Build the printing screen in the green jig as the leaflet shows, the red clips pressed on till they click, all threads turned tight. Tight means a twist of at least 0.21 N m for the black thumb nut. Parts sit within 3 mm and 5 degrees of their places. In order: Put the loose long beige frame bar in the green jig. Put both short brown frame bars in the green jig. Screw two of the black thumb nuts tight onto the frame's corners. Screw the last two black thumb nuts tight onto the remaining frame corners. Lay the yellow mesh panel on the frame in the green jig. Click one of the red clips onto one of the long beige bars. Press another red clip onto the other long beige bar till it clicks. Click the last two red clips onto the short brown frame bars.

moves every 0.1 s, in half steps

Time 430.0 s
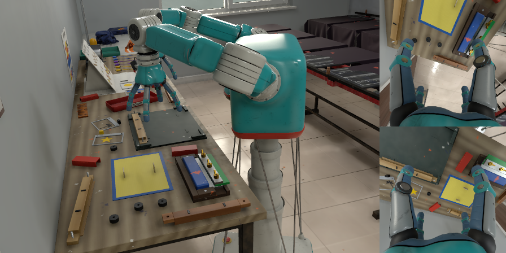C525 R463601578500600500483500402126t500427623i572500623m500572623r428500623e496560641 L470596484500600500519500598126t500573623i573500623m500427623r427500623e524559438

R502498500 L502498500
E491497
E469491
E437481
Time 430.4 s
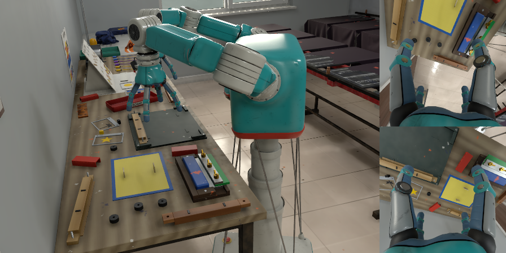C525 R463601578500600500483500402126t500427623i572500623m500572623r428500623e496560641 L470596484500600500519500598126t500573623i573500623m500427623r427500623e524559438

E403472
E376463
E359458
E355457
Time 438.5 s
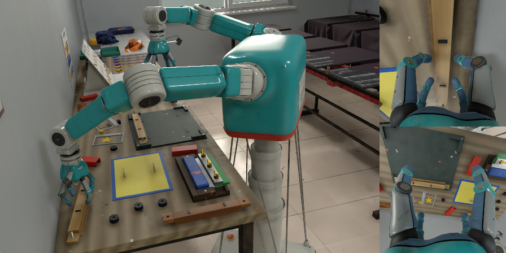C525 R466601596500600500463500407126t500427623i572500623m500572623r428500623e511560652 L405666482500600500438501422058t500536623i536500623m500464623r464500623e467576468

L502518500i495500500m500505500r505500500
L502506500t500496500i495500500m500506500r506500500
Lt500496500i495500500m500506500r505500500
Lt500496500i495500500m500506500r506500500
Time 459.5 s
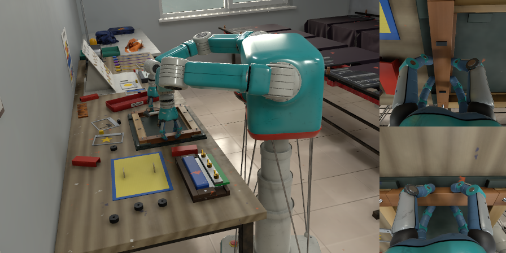C525 R451667661500600500586500449045t500471623i529500622m500530623r470500623e513596694 L471666587500600500415500553045t500528623i531500623m500470623r471500623e484583521

R502490501t500494500i506500500m500506500r495500500 L501452498500498500500t500508500i506500500m500493500r493500500
R502484501t500495500r495500500 L498422491500484500500m500495500
R502480501m500502500r498500500 L494406478500468500500t500504500i501500500m500499500r497500500
R500476500 L484414444500456500500
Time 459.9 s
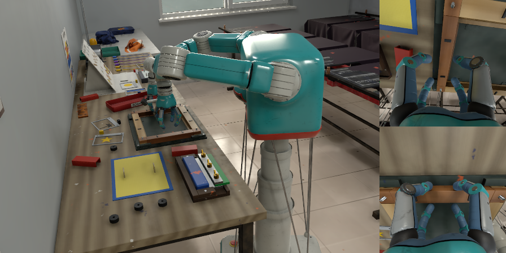C525 R451664661501600500586500448056t500466623i534500623m500535623r465500623e513595694 L470652585500600500409500542057t500535623i536500623m500464623r465500623e485574517

R501474498 L475436408500450500500e504444416
R501474498 L472466384500448500500e508456403
R502472499 L470486376500448500500
R502474501e503484503 L468496375498448499500
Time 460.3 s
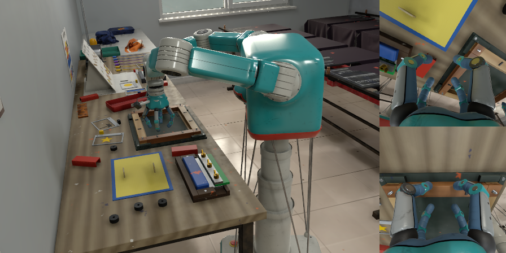C525 R451659661500600500586500449056t500465623i535500623m500535623r465500623e514593695 L463644559500600500400500500056t500535623i535500623m500465623r465500623e486565497

R502474501e503482503 L466498375498448499500
R502474501e500482500 L466500373500448500500
R502474501e500486500 L468498373500448500500
R501474498e500492500 L468496375500450500500
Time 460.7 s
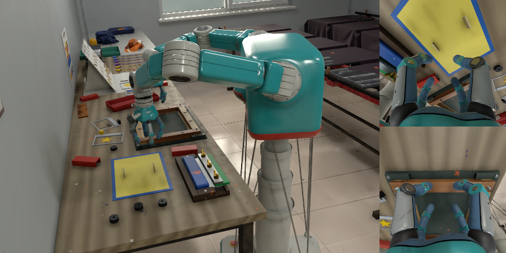C525 R451654661500600500586500448056t500465623i535500623m500535623r465500623e514589695 L455644532500600500408500462056t500535623i535500623m500465623r465500623e492563477

R502474499 L467498377498450499500
R502474501 L468498375498448499500
R502474501 L468498375500448500500
R502474501 L468498373500448500500
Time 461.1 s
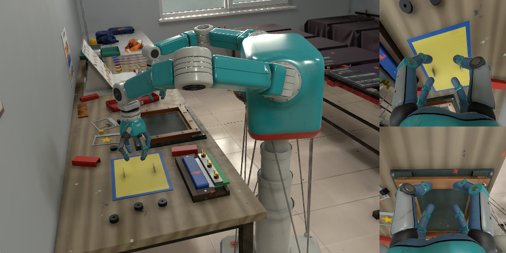C525 R451649661501600500586500449056t500465623i535500623m500535623r465500623e514587695 L448644505500600500429501430056t500535623i535500623m500465623r465500623e499565462

R500474500 L468496375500448500500
R502474501 L468498375498448499500
R502474501 L468500375498448501500e517508476
R502474499 L469508378498450501500
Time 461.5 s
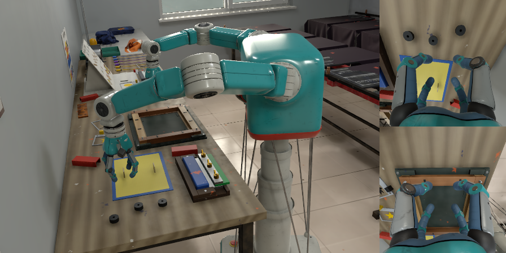C525 R451644661500600500586500449056t500465623i535500623m500535623r465500623e514585695 L440644478500600500461500408056t500535623i535500623m500465623r465500623e504567454

R501474498 L470520384499450502500
R500476500 L479546411500456500500
R500480500 L487562442500464500500
R502486501 L495558474498480501500
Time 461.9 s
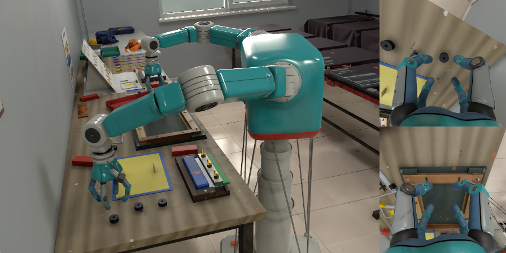C525 R450639661500600500586500449056t500465623i535500623m500535623r465500623e514583695 L435655461501600501491501400056t500535623i535500623m500465623r465500623e503574453

R504490501 L500542492
L502520499
hold
R500496500
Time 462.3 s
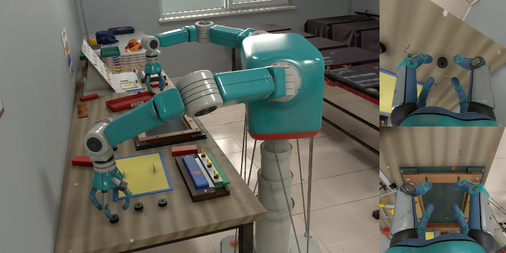C525 R451639661500600500586500449056t500465623i535500623m500535623r465500623e515583695 L435660461500600500492500400056t500535623i535500623m500465623r465500623e502578453

L501496502
hold
L501498502t500495500i496500500m500504500r503500500
L498504506i495500500r504500500
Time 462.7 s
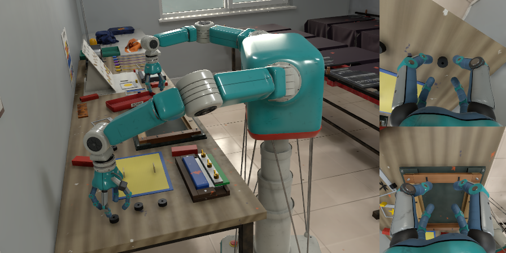C525 R451639661501600500586500449056t500465623i535500623m500535623r465500623e515583695 L435659461500600500491500400055t500534623i534500623m500466623r466500623e502577453

L497510510t500494500m500504500r504500500
L498514508t500494500i495500500m500504500r504500500
L499516502t500494500i495500500m500504500r504500500
L502526499t500494500i495500500m500504500r504500500
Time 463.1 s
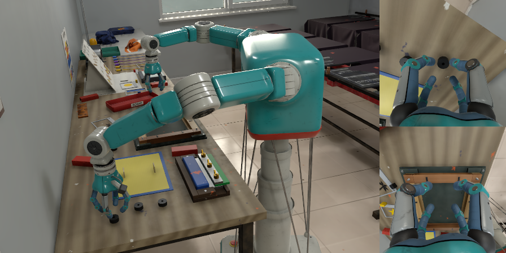C525 R451639661501600500586500449056t500465623i535500623m500535623r465500623e515583695 L434664462500600500491500400040t500525623i527500623m500472623r471500623e501579454

L502538499t500494500i495500500m500504500r504500500
L502532501t500494500i495500500m500504500r504500500
L502518501t500494500i495500500m500504500r504500500
L500506500t500494500i495500500m500504500r504500500
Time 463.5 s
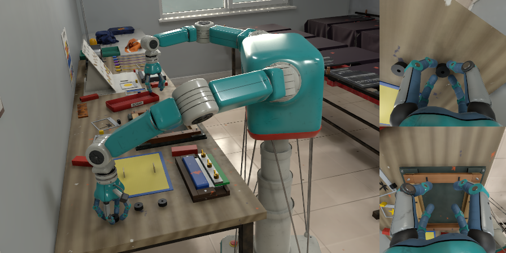C525 R451639661501600500586500449056t500465623i535500623m500535623r465500623e515583695 L434670462500600500491500400029t500518623i522500623m500476623r476500623e499583455

Lt500494500i495500500m500504500r504500500
Lt500494499i495500500m500504500r504500500
Lt500498499i495500500m500500501r504500500
Lt500500499i499500500r504500501
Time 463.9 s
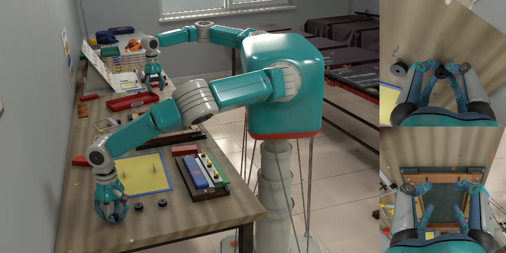C525 R451639661501600500586500449056t500465623i535500623m500535623r465500623e515583695 L434670462500600500491500400024t500514623i518500624m500477624r480500623e499584455

Lr504500501
Lm500500499r502500500
Lt500494498i490500496m500511496r508500496
Rt500503500i497500500m500497500r503500500 L502494499t500489495i483500492m500518492r515500492
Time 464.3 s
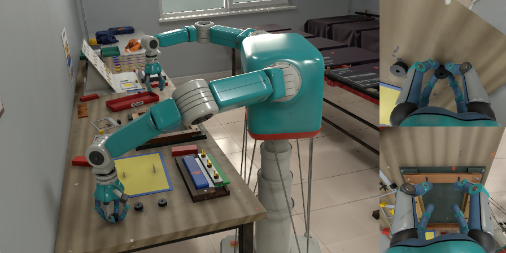C525 R451639661501600500586500449056t500465623i535500623m500535623r465500623e515583695 L434670462500600500491500400022t500514623i518500623m500478623r482500623e499584455

R502498499t500504499i495500499m500495499r505500499 L502476499t500489494i482500491m500518492r516500491
R501498496500498500500t500502500i498500500m500498500r502500500 L502454501502502499500r515500492
R501496496t500504499i494500499m500494499r506500499 L502426501502506499500
R500496494500498500500t500510498i487500497m500487497r513500497 L504408501500512500500t500490495
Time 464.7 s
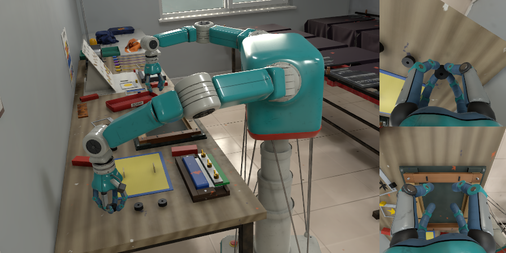C525 R450639660501600500586499449047t500470622i530500622m500530622r470500622e514583695 L434659462501600501488501401021t500513622i517500623m500479623r483500623e501579454

R498496493500496500500t500499501i501500501m500501501r499500501 L519396507500516500500
R498496493t500496501 L540396513500520500500e545438473
R498496493499498502500 L569420521500520500500e560442463
R498496493499496502500 L592450529500520500500e570456457
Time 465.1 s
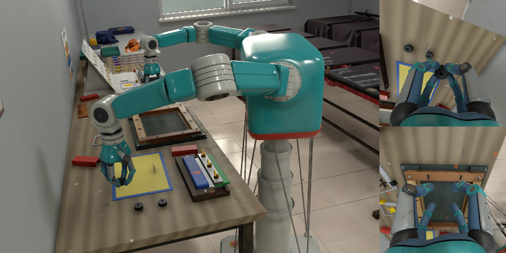C525 R449639659500600500587500451049t500468623i531500623m500531623r469500623e513583694 L445640466500600500474500403021t500513622i517500623m500479623r483500623e510567448

R500498494 L595476532500518500500i482500490m500518491r515500492e567472458
R500498494500498500500 L583492529502516499500t500488493i480500489m500520490r517500491
R499498496 L563496521502512499500t500489495i482500491m500518492r515500493
R499498496500498500500 L542498514500508500500t500490495i483500492m500516493r514500493
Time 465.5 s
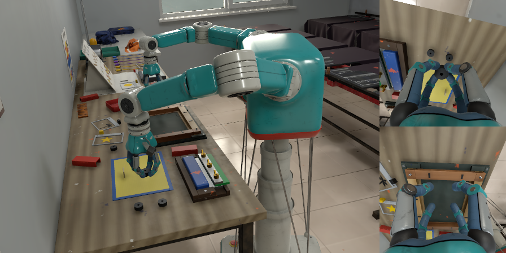C525 R449639658500600500588500453050t500468623i532500623m500532623r468500623e512583693 L461639471500600501464501407021t500513622i517500623m500479623r483500623e523563440

R501496498 L521496508
L508498502
L502498501501500498500
hold
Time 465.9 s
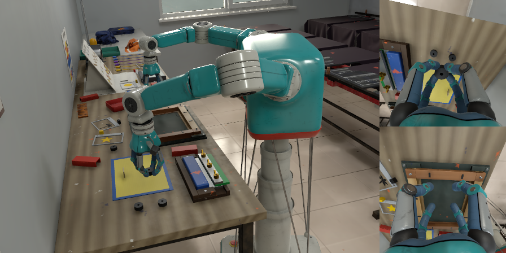C525 R449639658500600500589500453051t500468623i532500623m500532623r468500623e512583693 L463639471501600500463501407021t500513623i517500623m500479623r482500623e524563440

hold
hold
B500500504
B500500510
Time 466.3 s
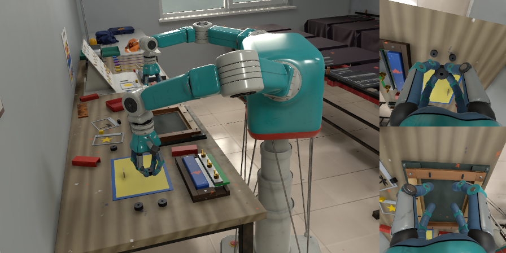C525 R448639657500600500589500454051t500468623i532500623m500532623r468500623e512583693 L463639471501600500464501407021t500513623i517500623m500479623r482500623e525563440

B500500520
B500501528
R503496497 L505496497 B501502535
R501498498 B501503541
